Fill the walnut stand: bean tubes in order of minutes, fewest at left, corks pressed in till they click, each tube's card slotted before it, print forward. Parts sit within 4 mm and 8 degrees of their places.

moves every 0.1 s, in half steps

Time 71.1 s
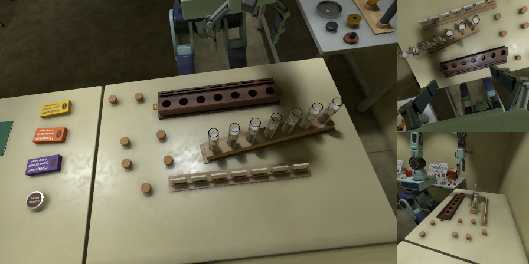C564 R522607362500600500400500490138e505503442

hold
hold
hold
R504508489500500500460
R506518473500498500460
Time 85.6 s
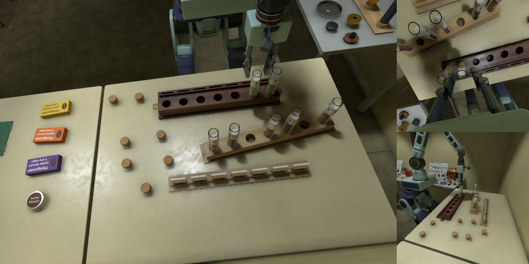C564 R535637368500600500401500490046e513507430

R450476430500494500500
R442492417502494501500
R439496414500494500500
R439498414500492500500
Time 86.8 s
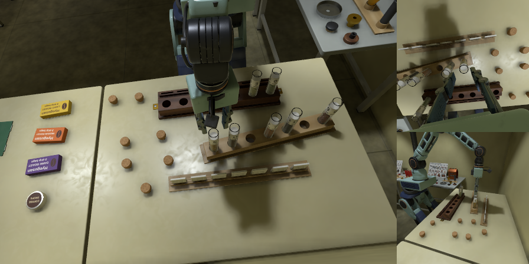C564 R501636321500600501403501477046e502525399

R497510495
hold
hold
hold
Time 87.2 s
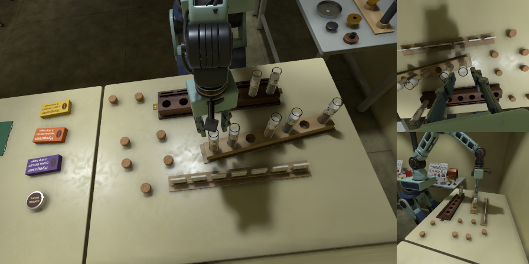C564 R501637320500600500403500477046e502526399

R497514501
R496526501
R497538501
R499542502
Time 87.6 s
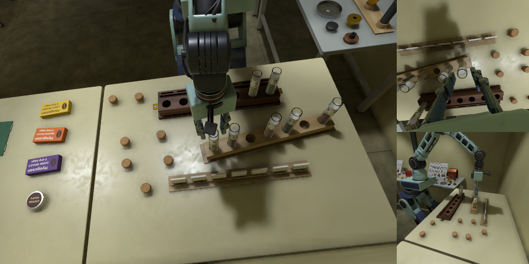C564 R500642321500600500403500477046e502528397

R500536500
R501520498
R500508500
hold
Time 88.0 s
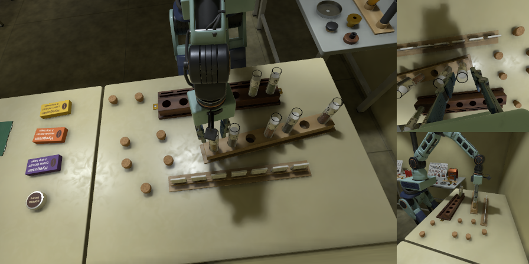C564 R500647321500600500403500477046e502530395

R500500500
R500500500500500500460
R500500500500500500460
R500500500500500500460
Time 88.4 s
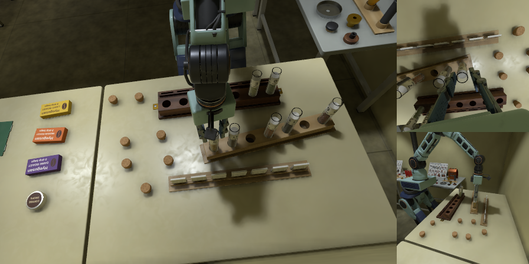C564 R500648321500600500403500477033e502530395

R500500500500500500466
hold
hold
hold
hold
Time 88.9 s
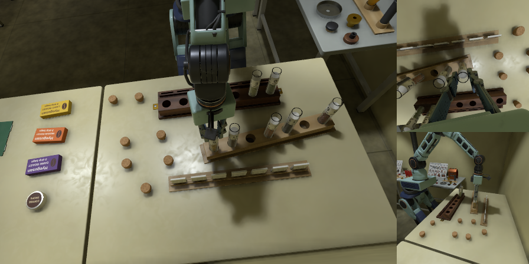C564 R500648321500600500403500477029e502530395

R500484500
R500466500
R502442501
R504428508500502500500
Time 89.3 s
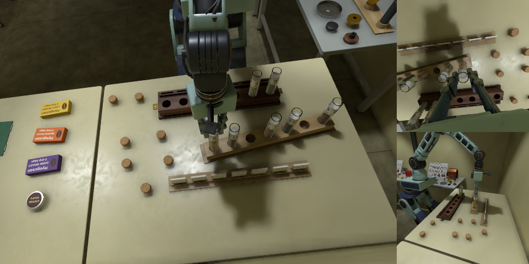C564 R500639321500600499403500477029e502527398

R515436534500504500500
R528460565502506501500
R538480587502506501500
R541490597503508499500
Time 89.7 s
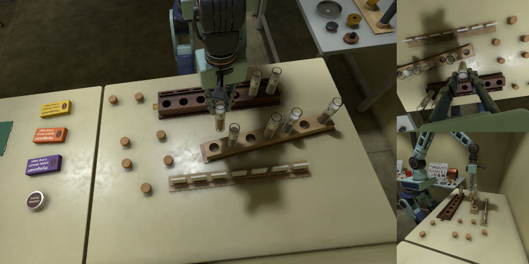C564 R507631336500600499402500481029e504517410

R544494602503508499500
R544494602502508501500
R543494599502508501500
R541496598503508499500
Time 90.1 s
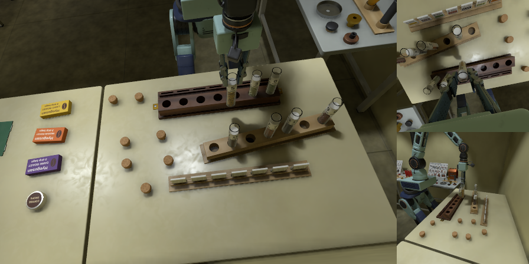C564 R516629358500600499401500488029e506508427

R534506580503506499500
R526518558
R515520532
R507516513
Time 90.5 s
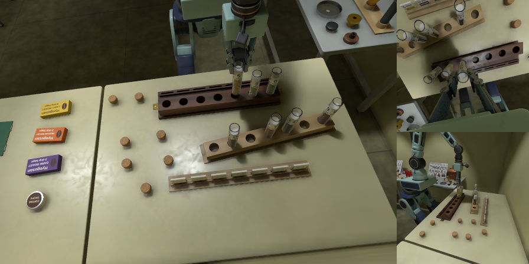C564 R521632368500600500401500490029e507505435

R501510503
hold
R500500500500502500500
hold
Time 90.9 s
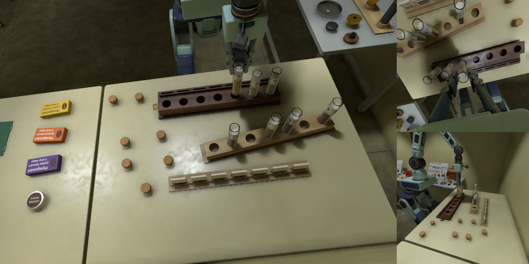C564 R521634369500600500400500490029e507505434

hold
R498508499
R496518499
R496528499
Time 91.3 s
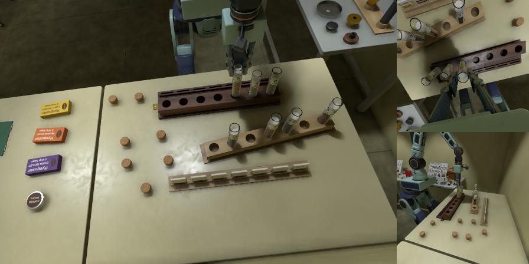C564 R521636369500600500400500490029e507506432

R498532499
R499536502
R500536500
R500528500
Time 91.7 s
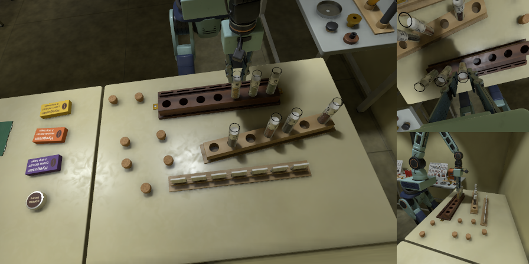C564 R521644369500600500400500490029e509508427

R500518500500500500517
R500508500
hold
hold
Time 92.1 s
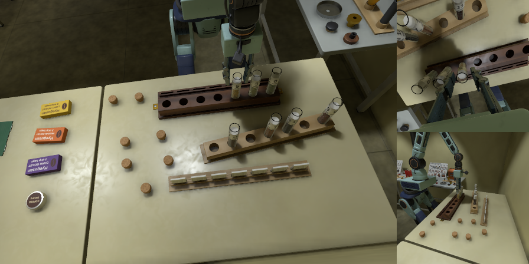C564 R521646369500600500400500490046e509509425

hold
hold
R500486500
R501470498
R507450490500498500500
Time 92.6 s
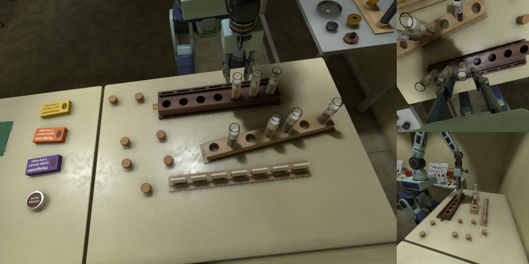C564 R521641368500600500400500490046e509508427

R518442474500496500500
R535458448500494500500
R551478422500492500500
R560492408502490501500
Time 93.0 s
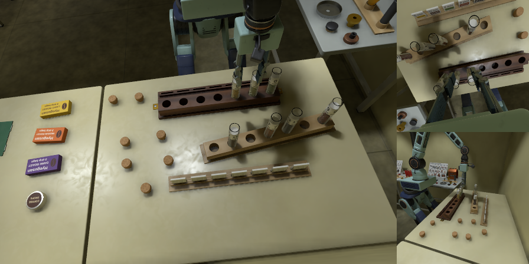C564 R529633355500600500401500485046e510509425

R562496408500490500500
R561498410498490499500
R558502413498492499500
R545514430498494499500
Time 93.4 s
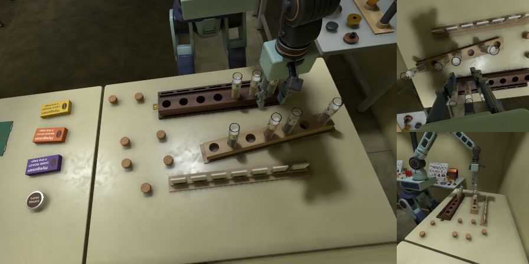C564 R542633336500600501402500479046e517518410

R532522449498496499500
R517522474
R507516490
R501506498
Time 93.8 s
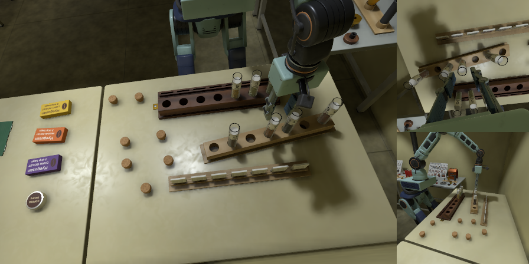C564 R545637331500600501403500477046e520524404

hold
hold
hold
hold
R502512501
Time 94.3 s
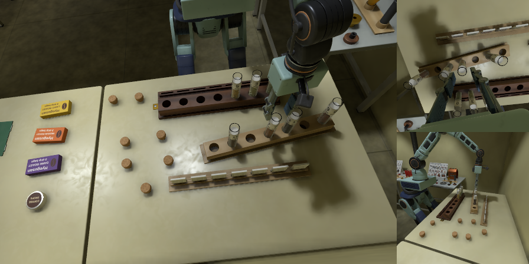C564 R545637331500600500403500477046e520524404

R503524499
R503536499
R501540498
R500534500
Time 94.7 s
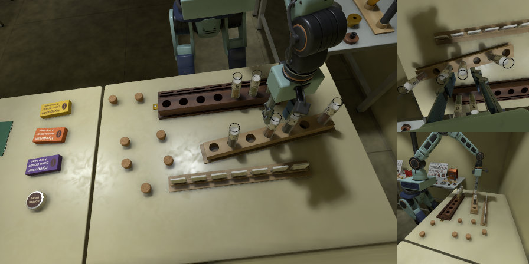C564 R546644331500600500403500477046e521527401

R500520500
R500508500
hold
R500500500
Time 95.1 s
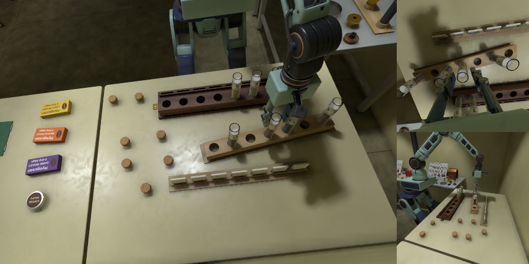C564 R546647331500600500403500477046e521528400

R500500500500500500460
R500500500500500500460
R500500500500500500460
R500500500500500500464
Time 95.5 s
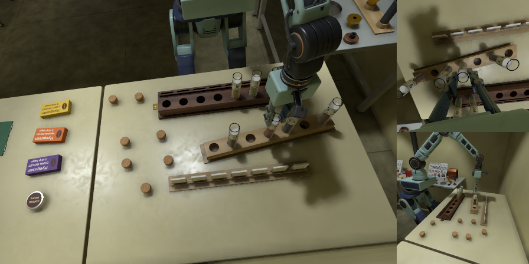C564 R546647331500600500403500477030e521528400

hold
hold
hold
hold
R500484500
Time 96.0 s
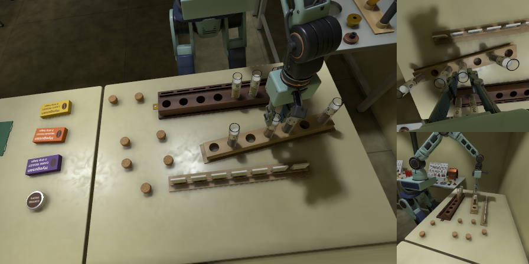C564 R546647331500600500403500477029e521528400

R500466500
R499442502
R494428506
R473438527500504500500
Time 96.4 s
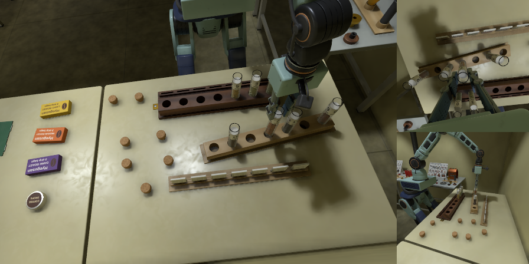C564 R545636331500600500403500477029e519523405

R447462549500506500500
R429480562500508500500
R420490569502508501500
R418494575502508501500
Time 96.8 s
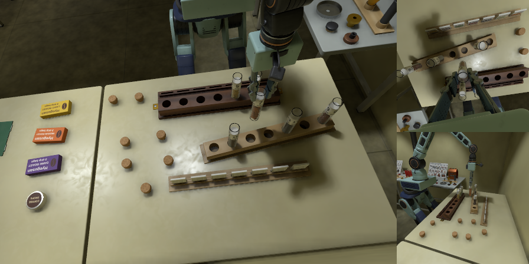C564 R531630344500600499402500483029e512513417

R418494575502508501500
R418494575502508501500
R421496572502508501500
R433504561502506501500
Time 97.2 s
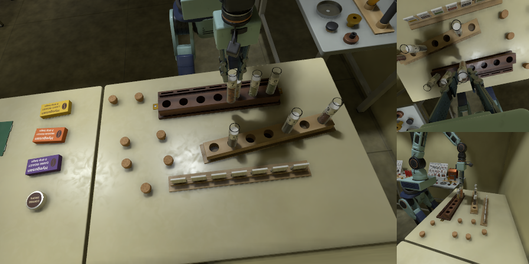C564 R513629360501600499401501489029e505506431

R447514549502506501500
R468520528
R486520512
R495514503
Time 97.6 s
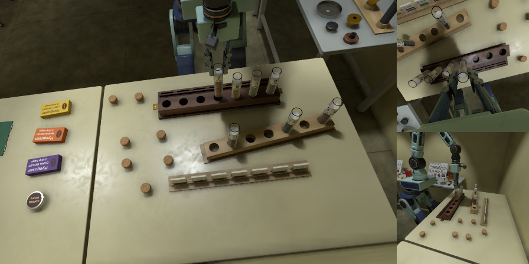C564 R506633368501600500400501491029e503505434

hold
hold
hold
hold
R500508500
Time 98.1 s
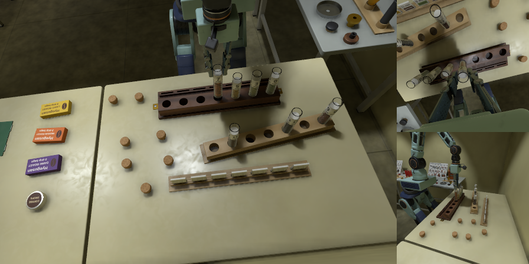C564 R505633368500600500400500491029e503505434

R498518499
R498528499
R499534497
R500536500
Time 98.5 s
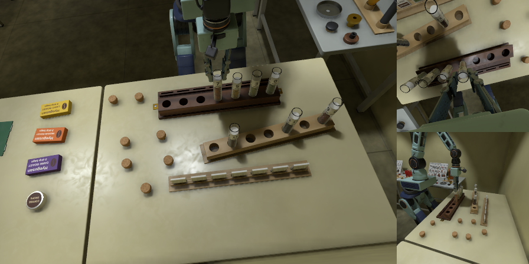C564 R505640367500600500400500491029e503506430

R500536500
R500528500
R500518500500500500517
R500508500
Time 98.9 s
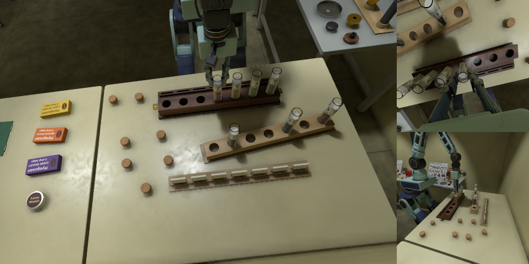C564 R505645367500600500400500491029e504508425

hold
hold
hold
hold
R500486500
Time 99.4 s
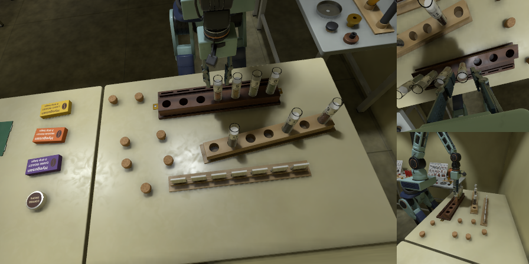C564 R505646367500600500400500491046e504508425

R500468500
R507448498
R521440494500498500500
R555454484502496501500
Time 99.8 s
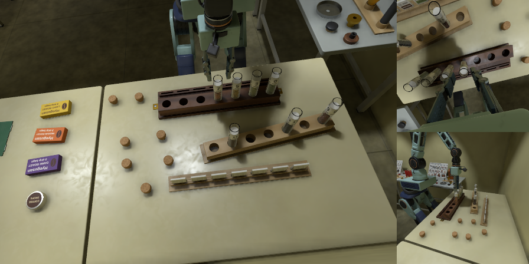C564 R507636367500600499400500491046e504506432

R585476476502496501500
R602492469502494501500
R604498469500494500500
R608500469500496500500
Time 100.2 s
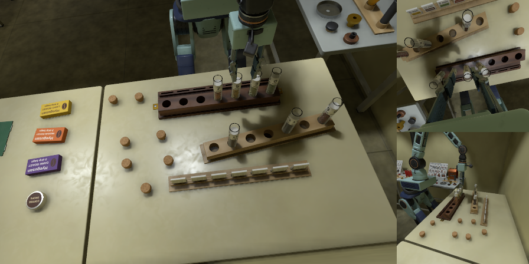C564 R527632361500600500401500487046e510508427

R608500469500496500500
R606500468498494499500
R606500468499494497500
R608498469499494497500
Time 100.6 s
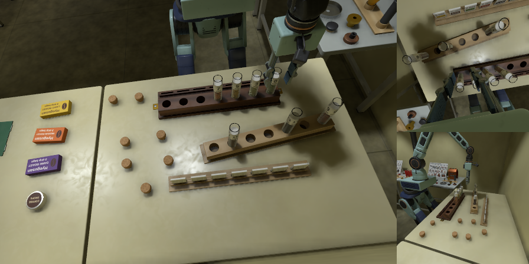C564 R551632354499600501401499483046e519513419

R608498469499494497500
R606500470
R604500469500496500500
R599502470500494500500
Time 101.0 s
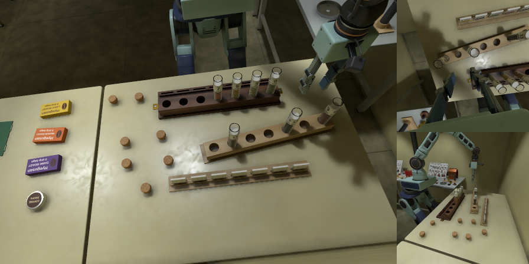C564 R574632347499600501402500480046e530522411

R594504473499494497500
R574516479
R546526485498498499500
R521522492
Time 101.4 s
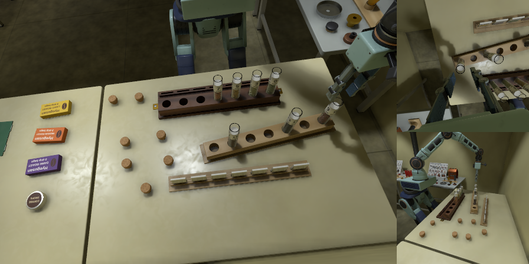C564 R590635342499600501403499477046e540532405

R507512498
R500504500
hold
hold
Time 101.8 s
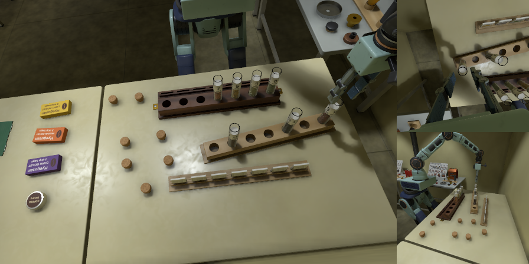C564 R591637342500600500403500477046e540533405

hold
R500512500
R501526498
R501538498
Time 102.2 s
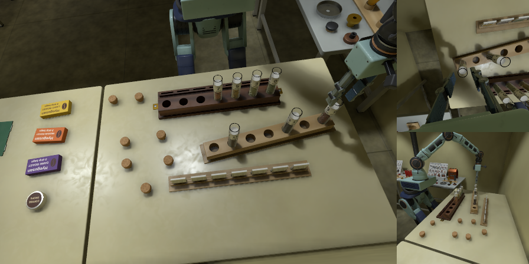C564 R591641342500600500403500477046e541534404

R500542500
R500534500
R500522500
hold
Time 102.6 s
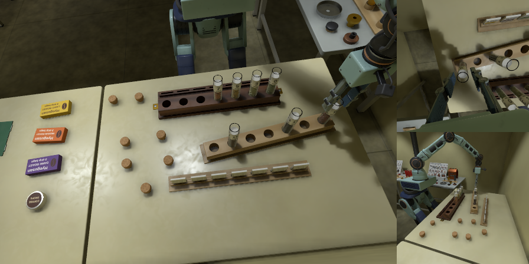C564 R591647342500600500403500477046e542536402

R500504500
hold
R500500500500500500460
R500498500500500500460
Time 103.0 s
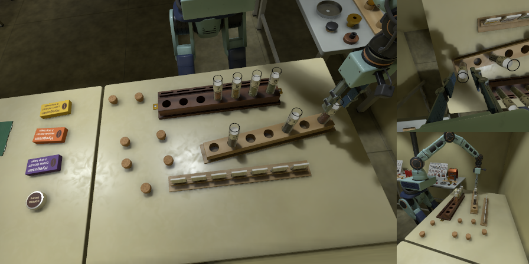C564 R591647342500600500403500477042e542536402

R500500500500500500460
R500500500500500500463
hold
hold
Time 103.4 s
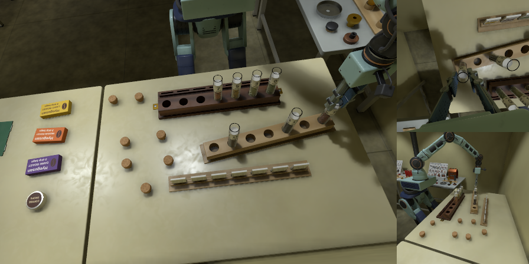C564 R591647342500600500403500477029e542536402

hold
hold
R500486500
R500468500
R500444500
